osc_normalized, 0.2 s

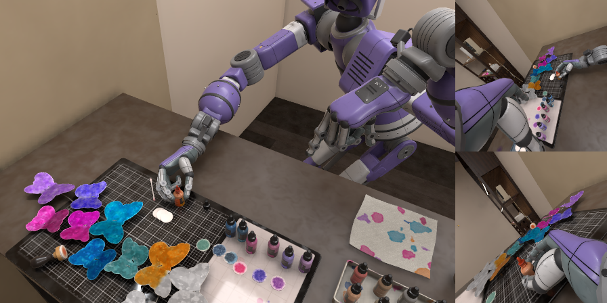R 652 290 33, 0 94 -34, 100 0 0, 18, tips 15 30 124, 24 63 125, 6 64 125, -10 40 61. L 357 448 271, 0 0 -100, -100 0 0, 72, tips 15 12 123, 16 -106 124, 6 -44 75, -10 -40 66. Camera 654 823 659, -17 -71 -68, -97 24 0

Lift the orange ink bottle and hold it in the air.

[0.000, 0.000, 0.000, 0.000, 0.000, 0.000, 0.93, 0.000, 0.000, 0.000, 0.000, 0.000, 0.000, 0.000, 0.000, 0.000, 0.000, 0.007, -0.014, 0.000, 0.000, 0.000, 0.000, 0.000, 0.000, -0.50, 0.000, 0.000, 0.000, 0.000, 0.000, 0.000, 0.000, 0.000, 0.000, 0.000, 0.000, 0.000]
